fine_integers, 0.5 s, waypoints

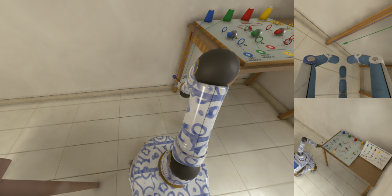R 583 -203 486, 80 -33 -49, -11 -90 43, 22, tips 0 -19 133, 16 9 132, -17 9 132. Base. Head -7 51. Camera 15 142 1045, 62 -7 -78, -11 -99 0
58305,-20307,48619,23828,1497,12482,2204,0,-1895,13286,1649,942,13244,-1677,920,13215,0,0,0,-1148,8974

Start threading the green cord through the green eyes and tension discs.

63318,-22788,42828,17551,1060,17451,2217,0,-1893,13292,1630,954,13240,-1695,930,13228,-2,15,-1,-1148,8974
